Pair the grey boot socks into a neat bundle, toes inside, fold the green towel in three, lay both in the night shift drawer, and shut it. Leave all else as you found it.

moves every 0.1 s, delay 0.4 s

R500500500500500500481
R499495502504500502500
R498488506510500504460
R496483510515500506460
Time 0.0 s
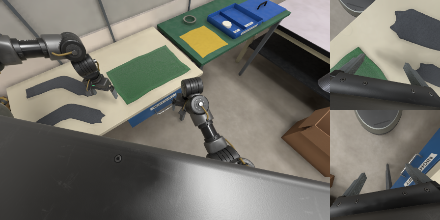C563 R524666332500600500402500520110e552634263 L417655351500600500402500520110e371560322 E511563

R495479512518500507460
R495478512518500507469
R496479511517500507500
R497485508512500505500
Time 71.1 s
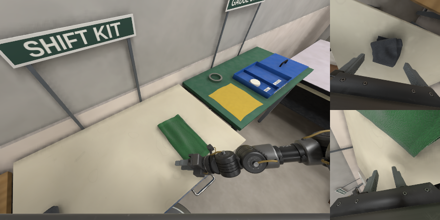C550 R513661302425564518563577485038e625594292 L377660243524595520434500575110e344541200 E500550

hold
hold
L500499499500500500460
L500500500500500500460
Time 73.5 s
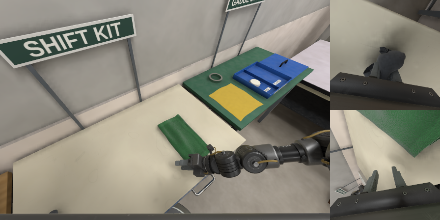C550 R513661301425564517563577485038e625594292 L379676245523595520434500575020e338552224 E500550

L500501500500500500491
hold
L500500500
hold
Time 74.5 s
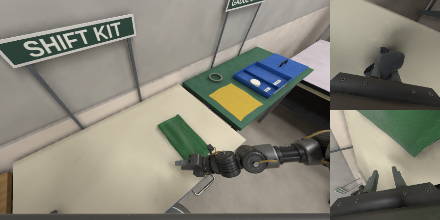C550 R513661301425564517563577485038e625594292 L379676245523595520434500575017e338552224 E500550

L513477557496513509500
L514486562496512508500
L516492561496511507500
L520496561497509506500
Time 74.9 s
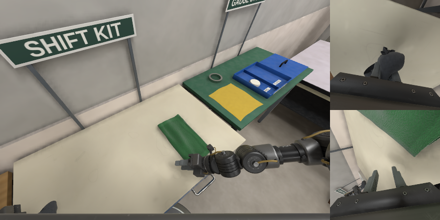C550 R513661302425564518563577486038e625594292 L381661255518597516441497581017e339544217 E500550

L522499559497508505500
L523501552498505504500e518520570
L521502543499503502500e518514554
L513501525e511506530
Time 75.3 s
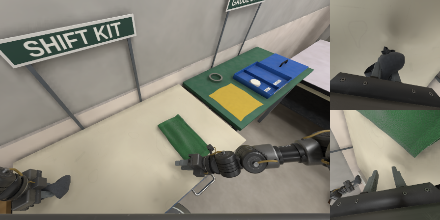C550 R513661301426564517563577485038e626594292 L388654278509599509456496590017e338555240 E500550

hold
hold
L500500499
L500500500
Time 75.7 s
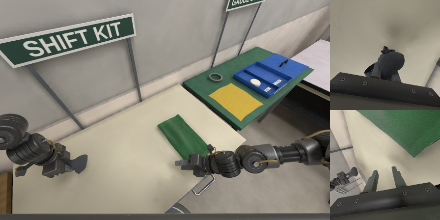C550 R513661301425564517563577485038e625594291 L396654299504600505462497593017e344564267 E500550

hold
B500500499
B500500497
B500500494
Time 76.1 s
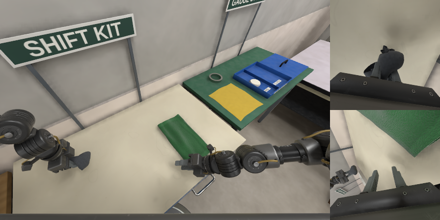C550 R513661302425564518563577485038e625594292 L397654302505600505462497593017e345565271 E500550

B500500491
B500500489
B500500487
B500500486
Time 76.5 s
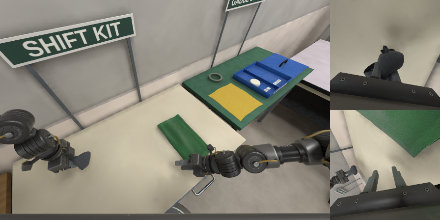C550 R513661301425564517563577485038e625594292 L397654302505600505463497593017e345564270 E500550

B500500485
B500500484
B500500483
B500500483
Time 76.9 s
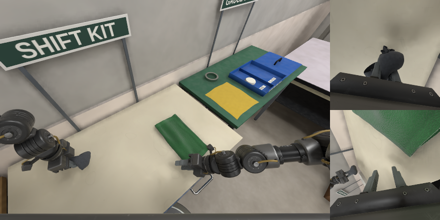C550 R513661301425564517563577485038e625594292 L397654302505600505463497593017e345564270 E500550

B500500484
B500500485
B500500486
B500500487
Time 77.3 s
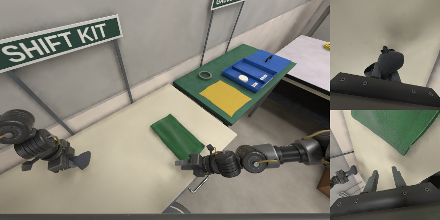C550 R513661301425564517563577485038e625594292 L397654302505600505463497593017e345564270 E500550

B500500490
B500500492
B500500494
L500500500500501500500
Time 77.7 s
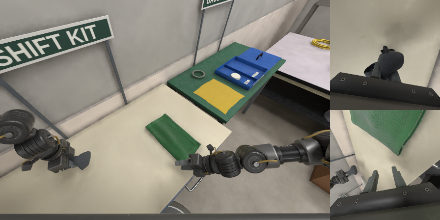C550 R513661301425564517563577485038e625594292 L397654302505600505463497593017e345565270 E500550

B500500499
B500500498
B500500495
B500500493
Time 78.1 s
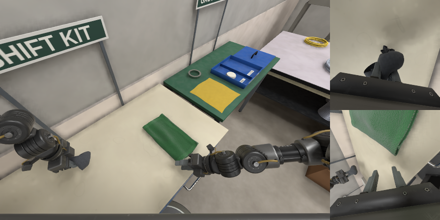C550 R513661301425564517563577485038e625594292 L397654302505600505463497593017e345564270 E500550

B500500490
B500500488
B500500486
B500500486
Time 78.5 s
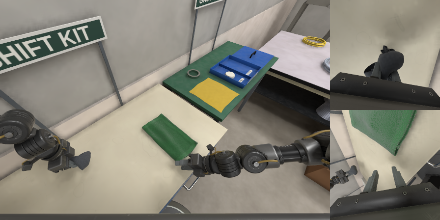C550 R513661301425564517563577485038e625594292 L397654302505600505463497593017e345565270 E500550

B500500485
B500500484
B500500483
B500500483
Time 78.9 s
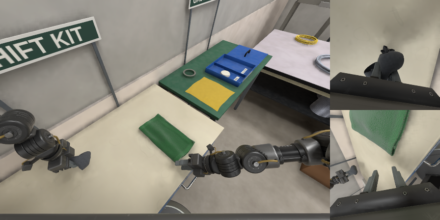C550 R513661301425564517563577485038e625594292 L397654302505600505463497593017e345565270 E500550

B500500484
B500500485
B500500486
B500500488
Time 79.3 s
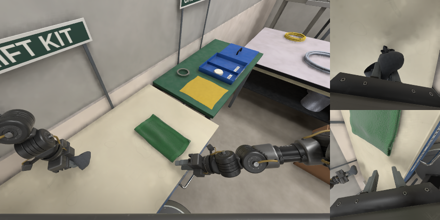C550 R513661301425564517563577485038e625594292 L397654302505600505463497593017e345565270 E500550

B500500490
B500500492
B500500494
hold
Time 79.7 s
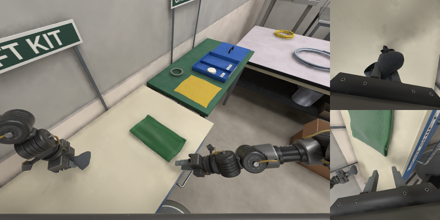C550 R513661301425564517563577485038e625594292 L397654302505600505463497593017e345565270 E500550

B500500499
B500500498
B500500495
B500500492
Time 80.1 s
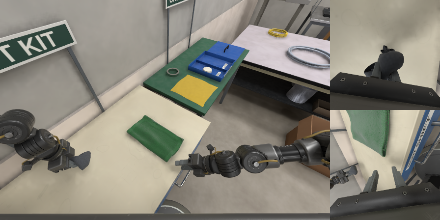C550 R513661301425564517563577485038e625594292 L397654302505600505463497593017e345565270 E500550

B500500490
B500500488
B500500487
B500500485
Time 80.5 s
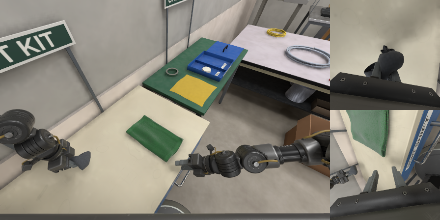C550 R513661301425564517563577485038e625594292 L397654302505600505463497593017e345565270 E500550

B500500484
B500500483
B500500483
B500500484
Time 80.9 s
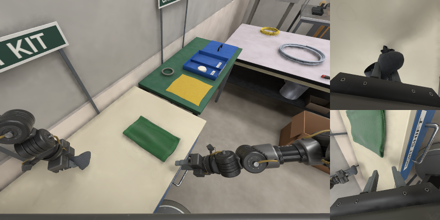C550 R513661301425564517563577485038e625594292 L397654302505600505463497593017e345565270 E500550

B500500484
B500500485
B500500486
B500500488
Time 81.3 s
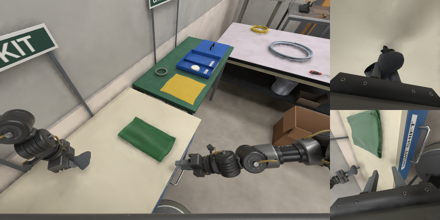C550 R513661301425564517563577485038e625594292 L397654302505600505463497593017e345565270 E500550

B500500490
B500500492
B500500495
B500500497
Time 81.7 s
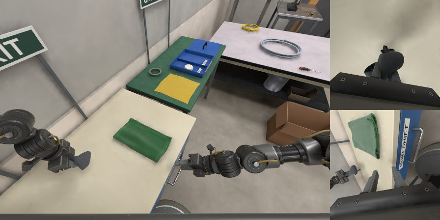C550 R513661301425564517563577485038e625594292 L397654302505600505463497593016e345565270 E500550

hold
B500500498
B500500496
B500500492
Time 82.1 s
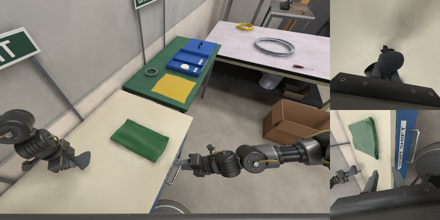C550 R513661301425564517563577485038e625594292 L397654302505600505463497593016e345565270 E500550

B500500490
B500500488
B500500487
B500500485
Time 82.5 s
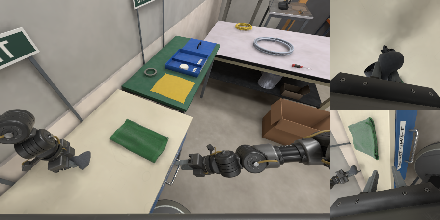C550 R513661301425564517563577485038e625594292 L397654302505600505463497593016e345565270 E500550

B500500484
B500500483
B500500483
B500500484
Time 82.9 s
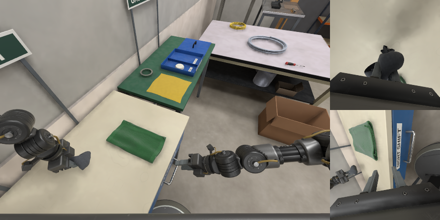C550 R513661301425564517563577485038e625594292 L397654302505600505463497593016e345565270 E500550

B500500484
B500500485
B500500486
B500500488
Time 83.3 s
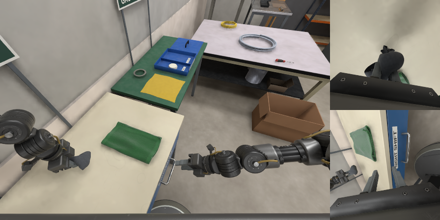C550 R513661301425564517563577485038e625594292 L397654302505600505463497593016e345565270 E500550

B500500489
B500500491
B500500494
B500500497
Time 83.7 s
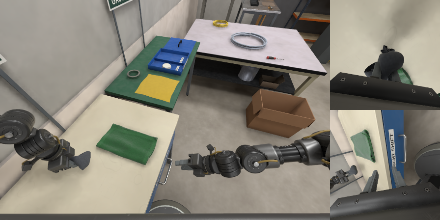C550 R513661301425564517563577485038e625594292 L397654302505600505463497593016e345565270 E500550

B500500498
B500500497
B500500494
B500500490
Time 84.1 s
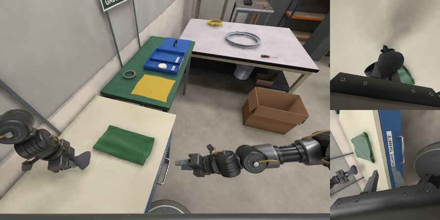C550 R513661301425564517563577485038e625594292 L397654302505600505463497593016e345565270 E500550

B500500487
B500500485
B500500484
B500500485
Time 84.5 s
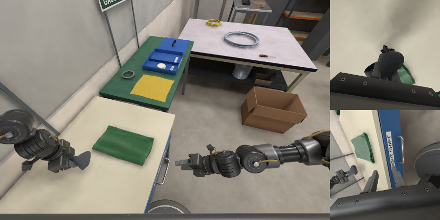C550 R513661301425564517563577485038e625594292 L397654302505600505463497593016e345565270 E500550

B500500488
B500500491
B500500495
hold
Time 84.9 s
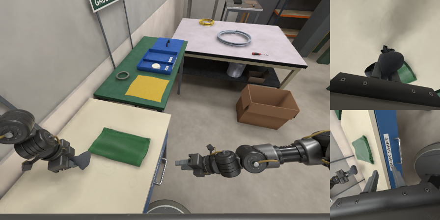C550 R513661301425564517563577485038e625594292 L397654302505600505463497593016e345565270 E500550

hold
hold
hold
hold
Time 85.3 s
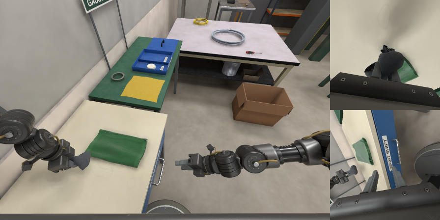C550 R513661301425564517563577485038e625594292 L397654302505600505463497593016e345565270 E500550

R499517500 L517500500499504498500
R497535501 L534500501499508496500
R491546502 L546500502499511495500
R486547504 L549500502499511494500
R481546504e470528503 L550500501498511493500
R477545504500499500500 L550500501498512493500
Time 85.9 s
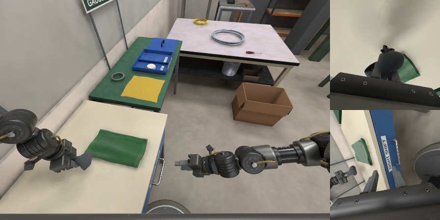C550 R513666302426564517563576485038e625595292 L402654302507600505466498594016e346565272 E500550

R473544505 L550500501498512493500
R472542506 L550500501499512494500e528510533
R473537506 L546499501499510494500e527507529
R474532506 L541499501499509495500
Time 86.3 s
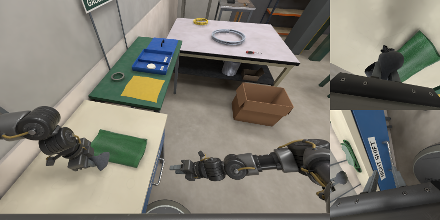C550 R506685303425564517562577485038e615607290 L421654302515599501480502598016e353570284 E500550

R478525505 L532499501499508496500
R482517504 L524499500499506496500
R490509502 L513500500
L504500499500502499500
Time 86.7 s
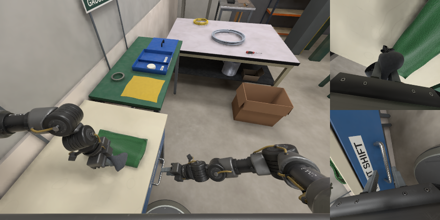C550 R495702305425564516562577486038e600618291 L441654303523597496495505600016e365575298 E500550

R500500500
R501500500500500500462
L500500500
hold
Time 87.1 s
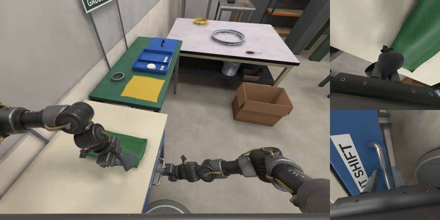C550 R489708307425564516562577486038e590623290 L450654303527596494502506600016e372577304 E500550

hold
hold
hold
hold
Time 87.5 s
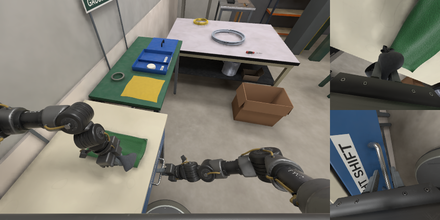C550 R489708307425564517562577486026e590623290 L449654303527596494502506600016e371577304 E500550

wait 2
R510499498 L509501500500501499500
R522499495 L520503499500502498500
R540499491 L535505499500503497500
R553499488 L546506498501503496500
R560499487e543484488 L553507497501504495500
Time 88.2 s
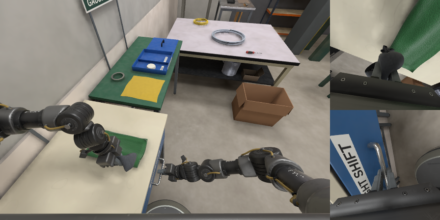C550 R489708307425564516563577486012e590623290 L450654303527596494502506600016e371577304 E500550

R558499487e540483487 L553508497501504495500
R556499488e539483485 L552509497501504494500
R555499488e536483484 L550509498501504494500
R556499488 L551509498501504494500
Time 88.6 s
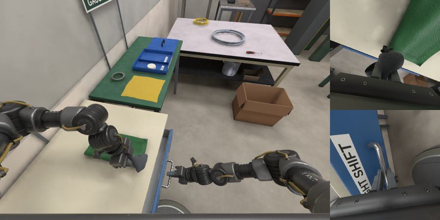C550 R505708303425564517563577486012e601621287 L465657303532595493506505600016e381582309 E500550

R558499488 L553508497501504495500
R558499488 L553508497500504495500
R558499488 L553508498501504494500e540513503
R557499488 L551508497501504494500
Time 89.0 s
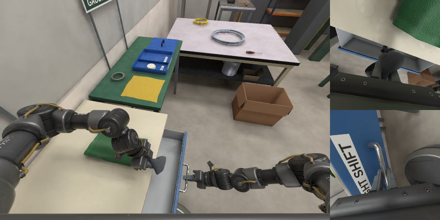C550 R528708298425564517562577486012e617614281 L486661302538592492511504599016e397590314 E500550

R556499489 L550508497501504494500
R554499489500501499500 L546508498500504495500
R550499490 L542507498501503495500
R541499492e512489491 L534505499501502496500
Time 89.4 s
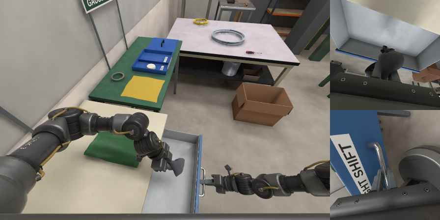C550 R550708293425564516562577486012e628607273 L507664301545589490517502599016e414597316 E500550

R531499495 L526504498501502497500
R517499498 L514502500
R507499500 L504500500
hold
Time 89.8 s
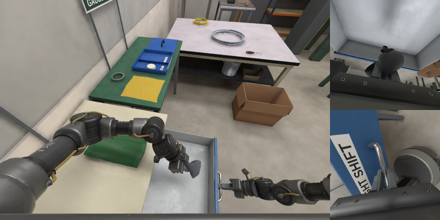C550 R571708288425564516562577486012e636601266 L526668300550586489521501598016e428602315 E500550

hold
hold
hold
hold
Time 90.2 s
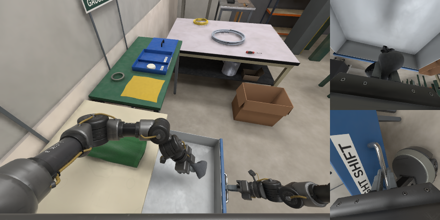C550 R577708287425564516563577486012e638599265 L531668300552585489522500598016e434604315 E500550

R501499501500500500505 L505518499
R501499501500500500510 L510536498
R501499502500500500503 L516548496e517522483
L519549495e522520482
R499501500500500500503 L522550494e527520479
R499500499500500500516 L522550495e531519477
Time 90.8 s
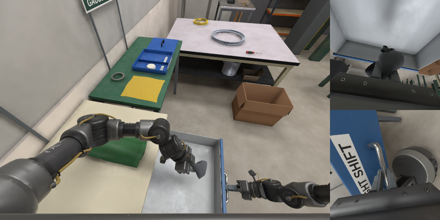C550 R577708287425564516563577486012e639599265 L532670300552585488522500598016e435605314 E500550

L520547495e532516477
R500500500500500500511 L518543496e532514477
L514535497e528510480
L510526498500500500540
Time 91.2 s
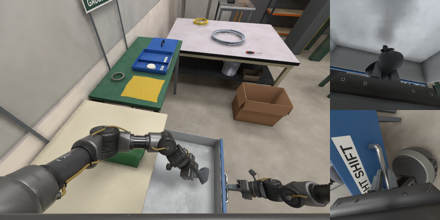C550 R577708287425564517563577486015e639599265 L539691298551585488522500598016e444614306 E500550

L505513499500500500540
R500498499 L502502500501500500540
R506492498 L500498499501500500540
R513484497 L500497500500500500540
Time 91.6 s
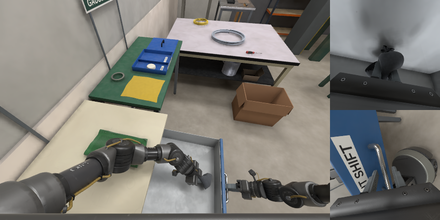C550 R577708287425564517563577486038e638599265 L547708296552585488522500598016e456620297 E500550

R518480496 L500497500500500500540
R518480495 L500497500500500500531
R518480496 L499497500
R516481496 L499497500
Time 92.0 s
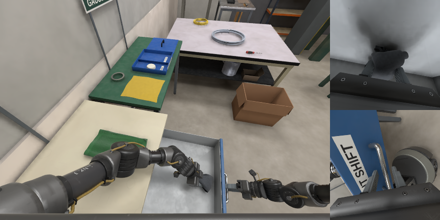C550 R578707287425564517563577486038e639598264 L549711296552585489522500598054e460620294 E500550

R510487498 L500498500
L500499500
hold
hold
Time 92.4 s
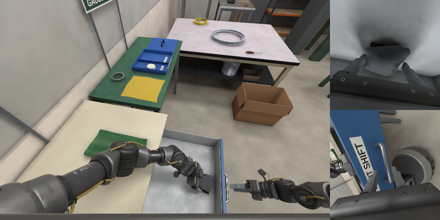C550 R585699285425564517563577486038e645590261 L548710296552585489522500598100e459620295 E500550

hold
hold
R500483500500500498516 L488485502502503500500
R499465500499500496520 L475468505504506501496
R491451503499500493500 L461455509505509501500
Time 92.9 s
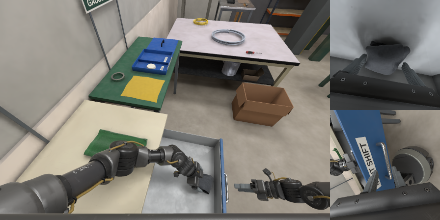C550 R588695285425564517563577486038e647586260 L548710296552585489522500598100e459620295 E500550

R480447505498500492500 L453452510506511501497e451473535
R466450508498500490500 L445451513508513502500
R456458511497500489500 L441455513508515503496
R447467514497499489500e493500528 L438459514509516503500
